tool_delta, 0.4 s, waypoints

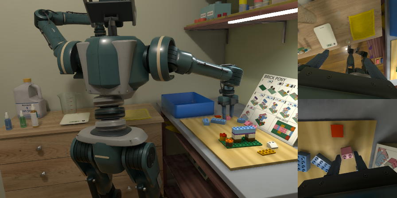R 442 428 1331, 0 100 -1, 92 0 39, 40. L -282 63 1444, 0 100 0, 95 0 -32, 110. Base. Camera 465, -1 23 97, 100 4 0

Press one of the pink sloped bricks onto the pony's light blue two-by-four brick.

R501501509500500500500 L500500500 B500500500
